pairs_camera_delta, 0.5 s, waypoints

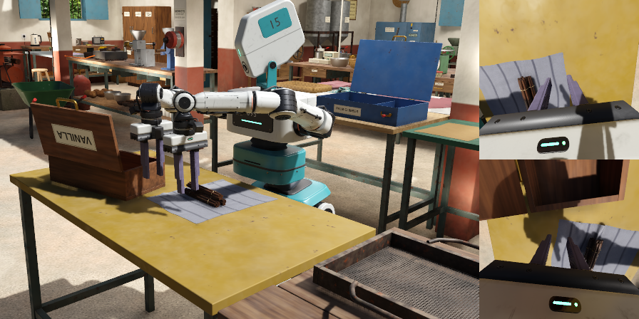R -278 44 1629, -2 96 27, 75 -16 64, 40. L -155 84 1517, 3 97 23, -75 17 -64, 40. Base. Camera 1379, 2 -96 -27

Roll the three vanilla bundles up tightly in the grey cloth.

R: position x=+5 y=+46 z=+5 rotation rx=-0.2 ry=+0.0 rz=+0.1 | L: position x=-7 y=+42 z=-6 rotation rx=+2.1 ry=-0.1 rz=+2.5 | base forward=+0 left=+0 turn_left=+0.0
